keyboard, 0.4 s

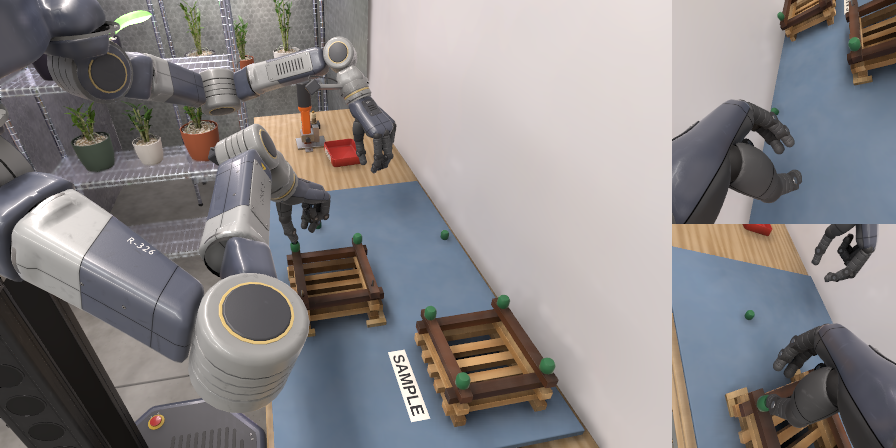R -78 466 635, 0 100 0, 57 0 82, 27, tips 15 26 125, 24 68 125, 6 68 125, -10 40 64, -22 39 58. L 64 439 848, -1 100 0, -65 0 76, 27, tips 15 -26 125, 24 -68 125, 7 -67 125, -10 -40 66, -21 -39 60. Base. Camera 586, -2 58 81, 100 3 0

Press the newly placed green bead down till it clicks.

R> f14 ring 0 0 1
